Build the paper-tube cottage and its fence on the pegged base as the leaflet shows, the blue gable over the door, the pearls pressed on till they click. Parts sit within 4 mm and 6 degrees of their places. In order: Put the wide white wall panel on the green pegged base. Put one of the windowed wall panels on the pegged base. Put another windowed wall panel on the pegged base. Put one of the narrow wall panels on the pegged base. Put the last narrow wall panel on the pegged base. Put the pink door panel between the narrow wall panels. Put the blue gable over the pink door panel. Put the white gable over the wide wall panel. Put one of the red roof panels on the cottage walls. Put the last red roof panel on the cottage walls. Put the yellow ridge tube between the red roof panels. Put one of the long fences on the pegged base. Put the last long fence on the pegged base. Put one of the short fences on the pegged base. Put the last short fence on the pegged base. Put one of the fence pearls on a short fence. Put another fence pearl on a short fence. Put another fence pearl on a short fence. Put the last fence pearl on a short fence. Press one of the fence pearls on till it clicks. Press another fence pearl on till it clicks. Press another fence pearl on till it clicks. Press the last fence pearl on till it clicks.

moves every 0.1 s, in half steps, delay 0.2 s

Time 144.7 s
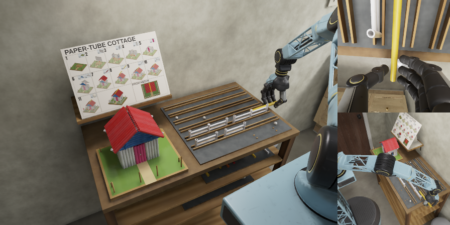C538 R638709534500600500458500591022t500476676i530522679m500521678r470520678e639568444

Ri500494500m500495500r500494500
Rt500501500i500494500m500495500r500494500
Rt500503499i500498499m500499500r500498499
Rt500506497i500497498m500499499r500498498
Rt500510496i500497498m500498498r500498498
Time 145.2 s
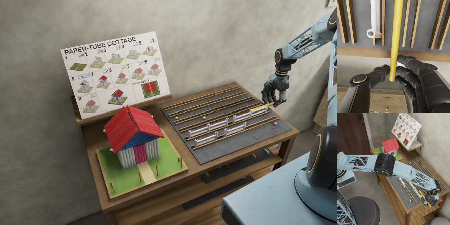C538 R638709534500600500458500591013t500479677i530516679m500515679r470514679e639568444

Rt500510496i500496498r500496498
Rm500497499
hold
hold
R498474500e506486492
R490448496500498500500
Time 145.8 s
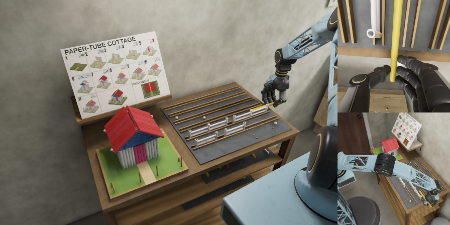C538 R638710534500600500458500591012t500481676i530516678m500516678r470515678e639568444

R468438487500492500500
R439448476500486500500
R413460467498480500500
R403462461498476500500
R395464460500476500500
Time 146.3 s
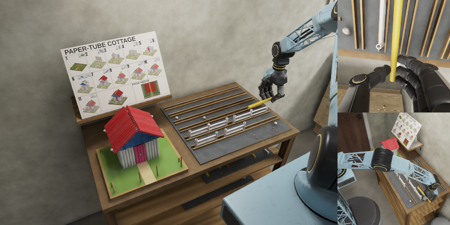C538 R632699532500600501454499589012t500481676i530516678m500516678r470515678e638559441

R395466460500476502500e466452487
R395466460498476502500e468456487
R399466460498476500500e466460489
R397466460500476500500
R395466460500476500500
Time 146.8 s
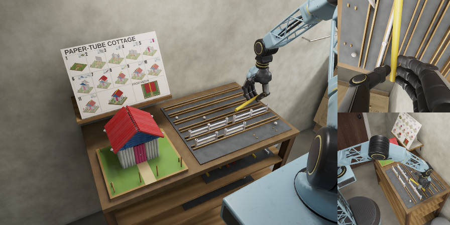C538 R603690521500600501435500576012t500481676i530516678m500516678r470515678e628545437

R397466460498474500500
R395466460498474502500
R397466460498476502500
R397466460500476500500e460474489
R395466460500476500500
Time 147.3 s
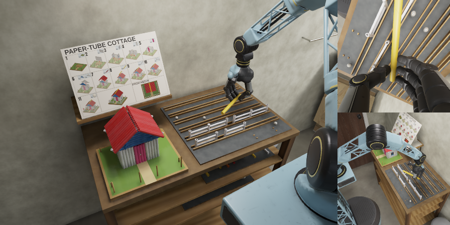C538 R577681511500600501420500559012t500481676i530516678m500516678r470515678e616535434

R397468460498476500500
R397466460498476500500
R397468460498476500500
R395470460500476502500
R395470460500474502500e460490495
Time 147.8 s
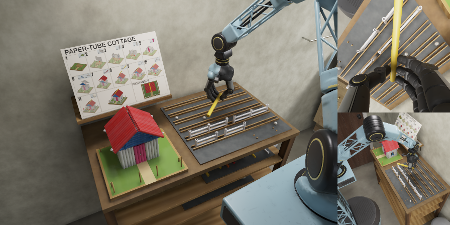C538 R553674501500600500410500543012t500481676i530516678m500516678r470515678e605528432

R395472460500474500500e460494499
R395472460500474500500
R393472460500474500500
R395474460498474500500
R395474460498476502500
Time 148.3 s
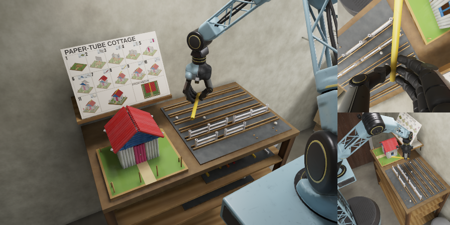C538 R523666490500600501402500519012t500481676i530516678m500516678r470515678e593525430

R397476460500476502500
R394474458500474502500e450506502
R392476458500474500500e450512504
R395478462500474500500e446514504
R395478460500474500500e442514502
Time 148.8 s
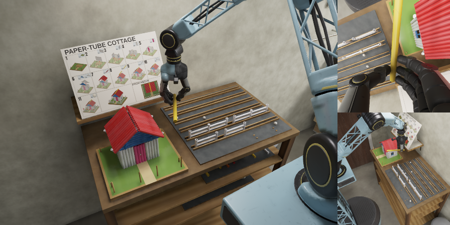C538 R496659480500600500400500497012t500481676i530516678m500516678r470515678e579525430

R392474458500474502500e442514502
R394476458500474502500e440518500
R397476460500474500500e438520500
R395476460500474500500e436524498
R401478462500476502500m500496498e438522498
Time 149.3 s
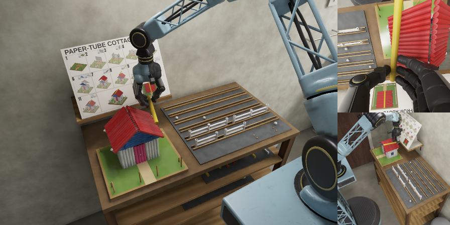C538 R469653470500600500403500474012t500481676i530516678m500516678r470515678e565529431

R415486467500478502500e444522498
R441500478500486502500e458520499
R468516487500492500500e472520503
R488520494e488514504
Re498504502
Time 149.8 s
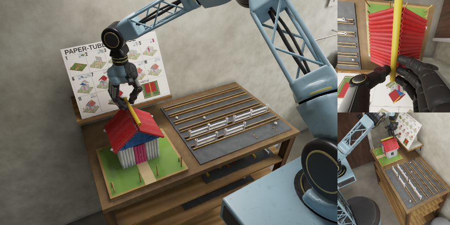C538 R448650461500600500409500458012t500481676i530516678m500516677r470515678e550535430

R500500500502500502500
hold
hold
hold
R500504500500502500500
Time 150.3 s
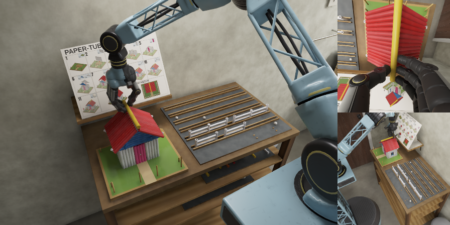C538 R447652461499600501410500457012t500481676i530516678m500516677r470515678e549536430

R500508500500504498500
R500512500
R500512502
R502510502
hold
R500502500
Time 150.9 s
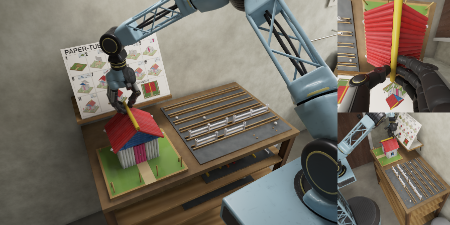C538 R447654461500600500409500458012t500481676i530516678m500516677r470515678e547537431

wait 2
Rt500505498i500497499m500498499r500497499
Rt500501500i500499500m500499500r500499500
Rt500499500i500501500m500501500r500501500
hold
Rt500499500i500501500m500501500r500501500
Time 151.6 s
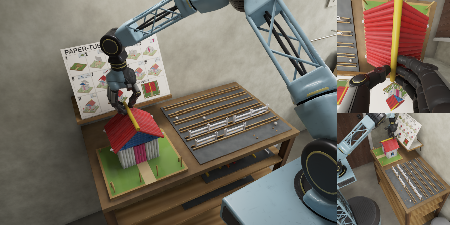C538 R447655461500600500409500458012t500480676i530516678m500516678r470515678e547537431

Ri500501500m500501500r500501500
Rt500499500i500501500m500501500r500501500
Rm500501500r500501500
R502494500
R504474500498502500500i500501500m500501500r500502500
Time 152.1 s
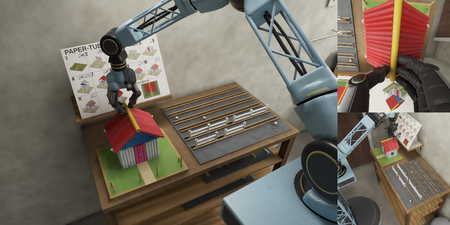C538 R447655461500600500409500458016t500479676i530518678m500518678r470517678e547537431

R514458504498506498500
R536460511498514494500
R561474516498522492500e532476495
R583486523496528488500e540478499
R595490527496534486500e542478499
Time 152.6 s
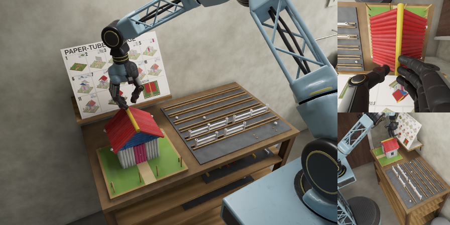C538 R452648463503600499407502464017t500478676i530519679m500519678r470519678e550534429

R597494527494536486500
R591500525494536486500
R587508523494536486500
R579518521493534484500
R571526520495534484500
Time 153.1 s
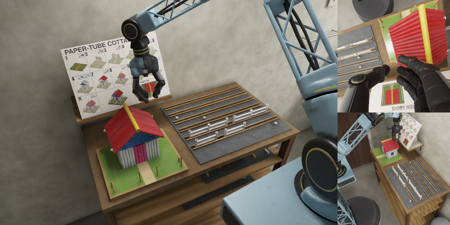C538 R473646468511599494401510490017t500478676i530519679m500519678r470519678e560528429

R563536518496536486500
R557544516496536486500
R551552514494536486500e501532526
R547556514494534486500e499536528
R549556514496534486500e499536526
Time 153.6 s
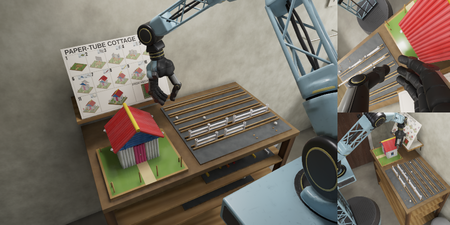C538 R492655473520597483406523523017t500478676i530519679m500519678r470519678e563530431

R548554512496534486500e499536524
R546556512496536486500e501538526
R549556514496536486500
R549556514496536486500
R549556514496534486500
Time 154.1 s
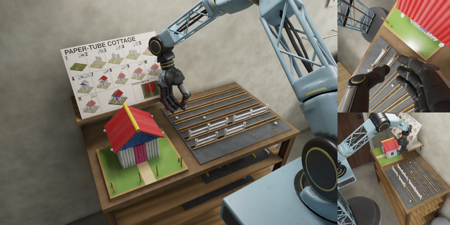C538 R504669476524593471421536550017t500478676i530519679m500519678r470519678e563539437

R549556514496534486500
R549556514496534486500
R548556512496536486500
R549556514496536486500
R544552512496532488500
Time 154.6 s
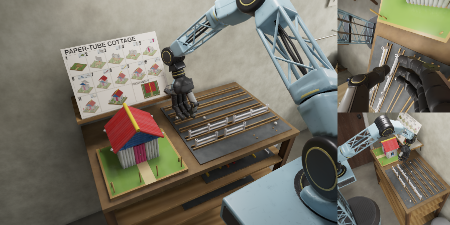C538 R517683480524588460444547569017t500478676i530519679m500519678r470519678e564549444

R536542511496524490500e517540521
R522530505498516494500
R512516502500508498500
R504504500
hold
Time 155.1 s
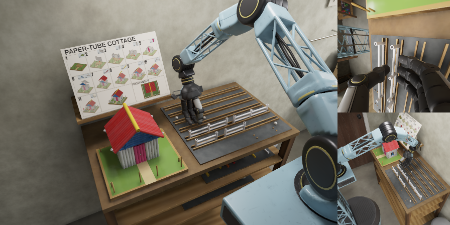C538 R526694482522585451465553577017t500478676i530519679m500519678r470519678e567560449

R500500500500500500500
R500506498
R504520486502500500500
R507536476504500500500
R511540472
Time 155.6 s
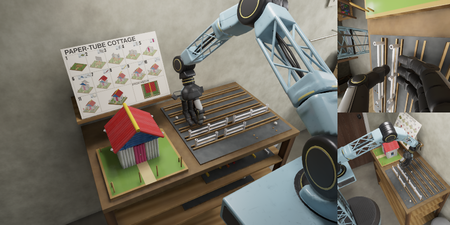C538 R526695481521585452466553578017t500478676i530519679m500519678r470519678e568560450

R509534478
R506520488
hold
hold
Rt500502500i500498500r500498500
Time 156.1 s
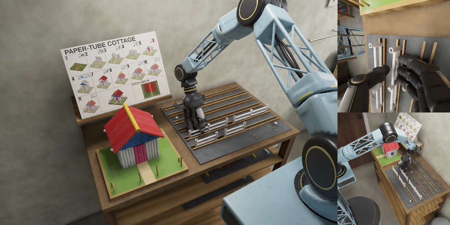C538 R528703477521586453466552578017t500478676i530519679m500519678r470519678e568561450

Rt500505500i500495500m500496501r500495500
Rt500506500i500494500r500494500
Rt500506500i500494500m500495500r500494500
Rt500506500i500494500m500494500r500494500
Rt500506500i500494500m500494500r500494500
Rt500501499i500499499m500494499r500499499
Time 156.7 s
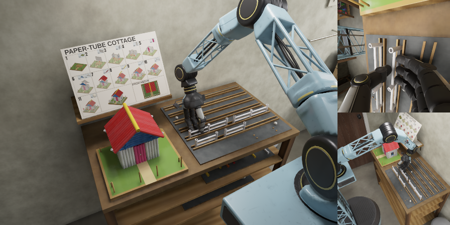C538 R528703477521586453466552578008t500484676i530513679m500514679r470513679e568561450

Rt500504498i500497499m500498499r500497499
Rt500509496i500495498m500497498r500496498
Rt500514495i500493498m500496498r500493498
R500498500t500515494i500493497m500494497r500493497
R498482500t500514494
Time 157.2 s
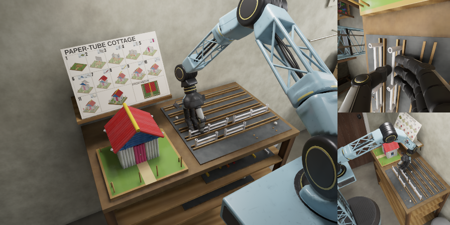C538 R528703477521586453466552578004t500484677i530511679m500511678r470511679e568561450

R496458498i500492497
R484436491502492500500
R465428479500482500500
R441430464500472498500e463458471
R426432457498466498500e453460468
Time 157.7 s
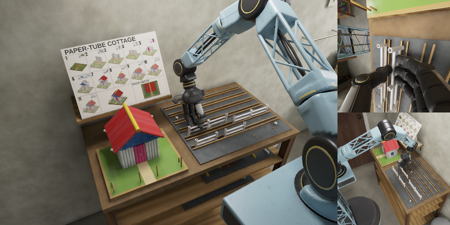C538 R526694475523586454463551578003t500485676i530511679m500511678r470511678e568556448

R422432451498462498500e445462464
R420434451498462500500
R420434451500462500500
R422434453500462500500
R422432451500462498500
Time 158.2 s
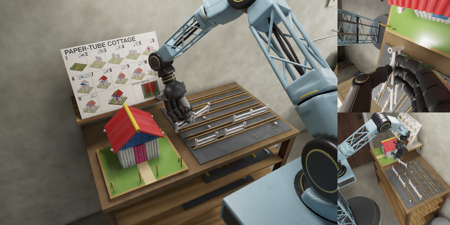C538 R507677464536586463442552563003t500485676i530511679m500511678r470511678e556545439

R420434451498462498500
R420434451498462498500e455478464
R422434451498462500500e457480464
R422434451500462500500e457480460
R422434451500462500500e454482458
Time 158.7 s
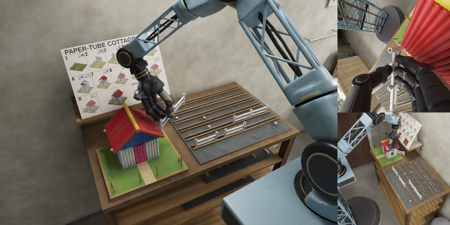C538 R487660452547585477424552539003t500485676i530511679m500511678r470511678e543537428

R420436449500460498500e452486458
R420440449500460498500
R416452447498462500500
R412466445498462500500
R410488443500462500500
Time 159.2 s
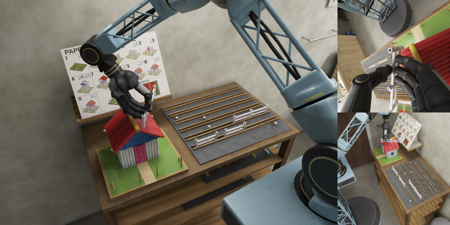C538 R467643440552585494416553511003t500485676i530511679m500511678r470511678e531532418

R408510439500462500500e431530468
R412534441500468498500e431544474
R420554449500472500500e429554478
R428572455500478500500e433560480
R434580458500482500500e437564482
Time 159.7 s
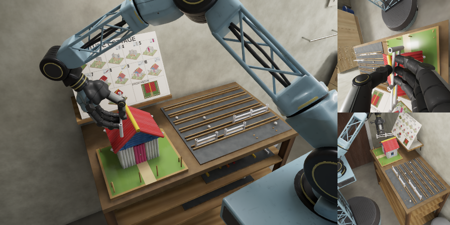C538 R444644426553585509417553485003t500485676i530511679m500511678r470511678e515538409

R441588462500484502500
R443590462500484502500
R447592464500484502500
R451594466500486502500
R469596479500488502500e462566489
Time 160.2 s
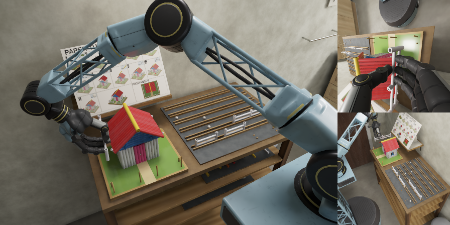C538 R428665415551584517420554472003t500485676i530511679m500511678r470511678e498555404

R494594492500492502500e478556503
R516582503e495538514
R524562509
R518536507
R510514504
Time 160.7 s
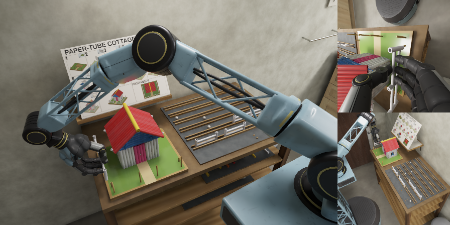C538 R424688412549585521423553466003t500485676i530511679m500511678r470511678e489570402

hold
hold
hold
R500502500502500498500
R500504500504500494500
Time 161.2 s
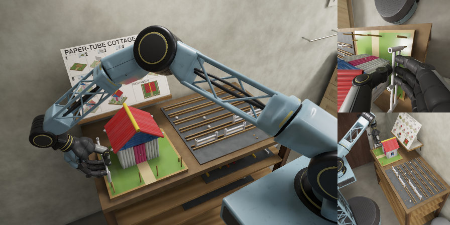C538 R426691413549585521422553466003t500485676i530511679m500511678r470511678e490571403

R498506498506500492500
R498506498506500492500
R500506500506500494500
R500510500
R500512500502500498500
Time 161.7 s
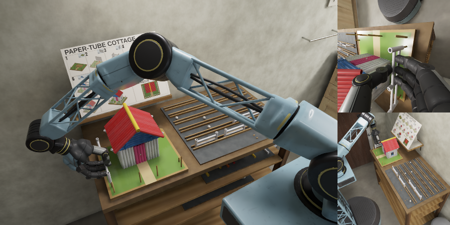C538 R425692413553581524425558468003t500485676i530511679m500511678r470511678e487574400

R500512500500500498500
R500510500
R500510500
R502512500
R502512500
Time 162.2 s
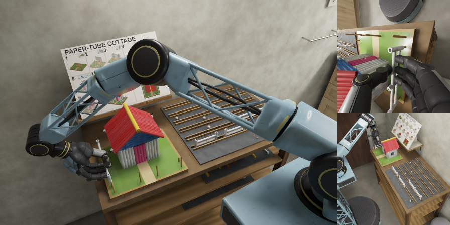C538 R425695413555580524426560468003t500485676i530511679m500511678r470511678e485578399

R502512500
R500512500
R500512500
R500512500
R500512500
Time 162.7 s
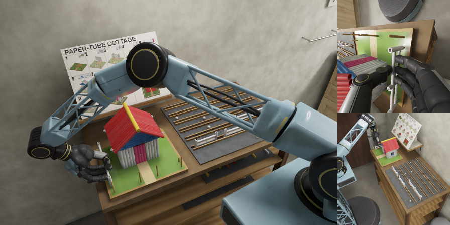C538 R425698413555580524426560468003t500485676i530511679m500511678r470511678e484580399

R500508500
R500504500
Rm500495499
hold
hold
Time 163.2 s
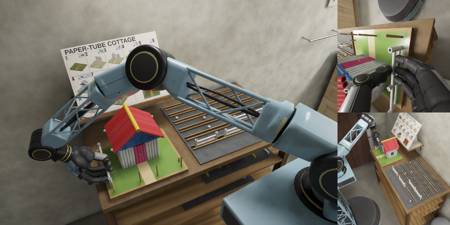C538 R425700413555580524426560468003t500485676i530511679m500511678r470511678e484581399

R500500500
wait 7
Rt500510496i500495497m500496498r500495498
Rt500503499i500498500m500499500r500499500
Rt500499500i500501500m500501500r500501500
hold
Rt500499500i500501500m500501500r500501500
Ri500501500m500501500r500501500
Rt500497500i500503500m500504500r500504500
Rt500493499i500508500m500507500r500507500
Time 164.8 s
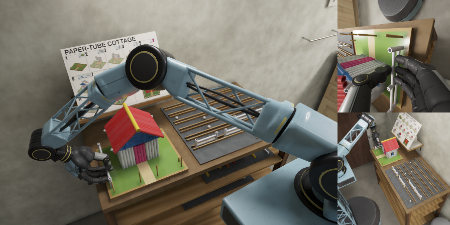C538 R425700413554580524426560468006t500483677i530512679m500512679r470512679e484581399

Rt500494499
Rt500497499i500505499
Rt500500499i500501499
Rt500501500
R498494498t500501500m500500499
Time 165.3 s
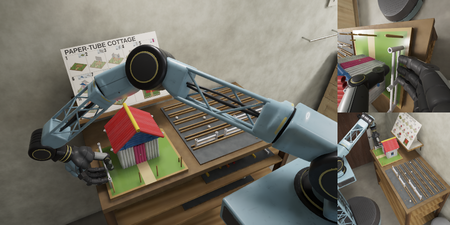C538 R425700413554580524426560468019t500477676i530520678m500519679r470519679e484581399

R486474495
R476450489
R475430481502502502500
R491422478504508506500e516448499
R525424479506514514500e549422536
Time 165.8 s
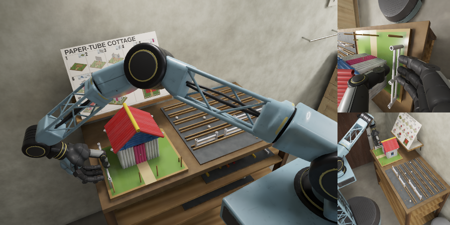C538 R422694411554580524426559468018t500478676i530519678m500519678r470519679e483579397

R561430480507520522500e574396553
R587438481507524526500e590376547
R595444481509526526500e593374531
R601450482509526526500e597376521
R606454486509528526500e600380510
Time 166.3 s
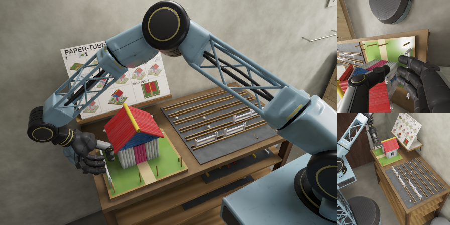C538 R433677406544587523414548484018t500478676i530519678m500519678r470519679e496557403

R610458496509528526500e604386500
R610466504507528526500e608394492
R611476518507526526500e606404488
R611484528507526526500e602414484
R607494540509524524500e592428485
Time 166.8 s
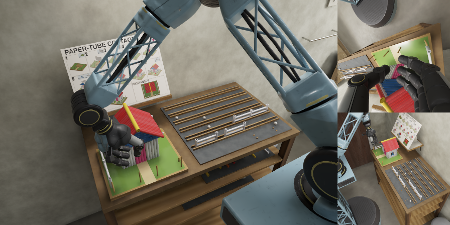C538 R459667404528593523404526508018t500478676i530519678m500519678r470519679e522527404

R604504550507522522500
R598514559507520520500
R594518563507520518500
R590520563507518518500e554474492
R590520565507518518500e552478494
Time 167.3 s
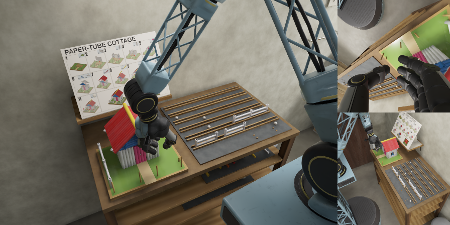C538 R485667416513596526404505528018t500478676i530519678m500519678r470519679e544509400

R592520565507518518500e544480494
R590518565507518518500e536482495
R584518561507516518500e532488499
R580518557507516516500e532494507
R576518553507514516500e535500517
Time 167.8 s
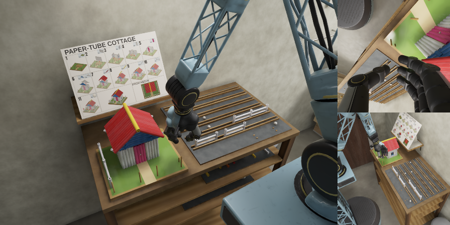C538 R508673433502595530410488543018t500478676i530519678m500519678r470519679e556504399

R572516549506514514500e545506526
R568516546506514514500
R564514544506512512500
R560514544506512512500
R556512544504512512500
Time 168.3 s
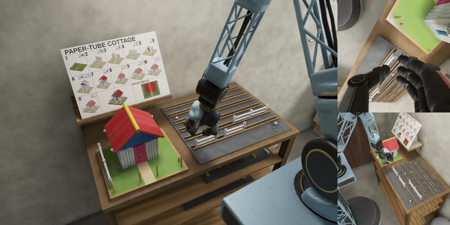C538 R527677446494593536419474552018t500478676i530519678m500519678r470519679e567504404

R558514542504512514500
R560514542506512514500
R560514542506512514500e595530537
R562514546506512514500
R562514548506512514500
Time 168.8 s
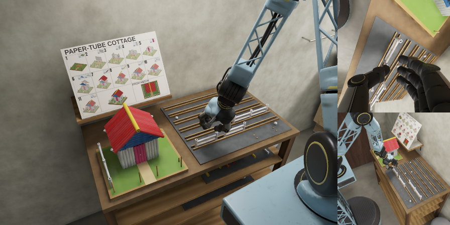C538 R542680457488590541428463559018t500478676i530519678m500519678r470519679e589510415

R568516550504512514500
R570516552505514516500
R572518553507514516500e620548512
R576520555509516516500e622554506
R578520557509516516500e626558498
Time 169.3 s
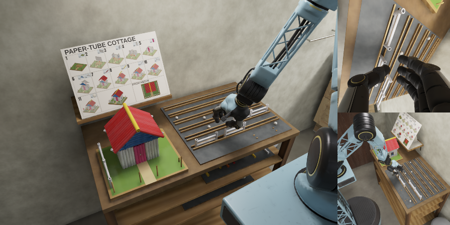C538 R558684470482587546440453565018t500478676i530519678m500519678r470519679e615519421

R578518555507516518500e626560490
R574516551507514518500e625564484
R570516552507512516500e629574475
R570518554507514516500e635586467
R572518553507514516500e631592459
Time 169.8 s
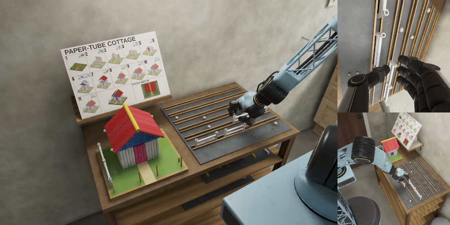C538 R578689484477581554457442569018t500478676i530519678m500519678r470519679e645533420

R555520540506512512500e603584466
R533522525504506508500e569570480
R510518510e536542493
R504508504e516520497
R500500500502500500500e504506500
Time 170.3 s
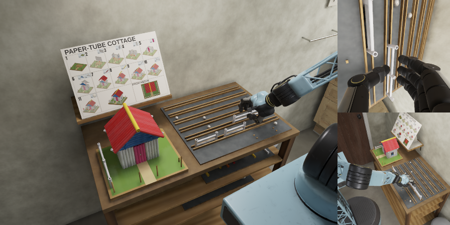C538 R591694494474577559469436570018t500478676i530519678m500519678r470519679e671552412

hold
R498500498
hold
hold
R497520516500502500500e506530512
R493538530498502498500e515562521
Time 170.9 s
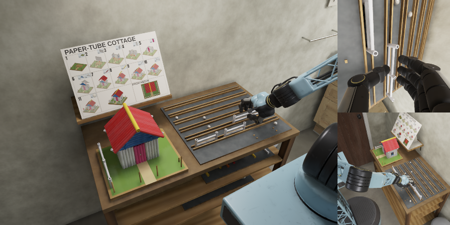C538 R592694494474576559469435569018t500478676i530519678m500519678r470519679e674555412

R489546534498502498500e519576523
R489538528e517568517
R493522516
hold
hold
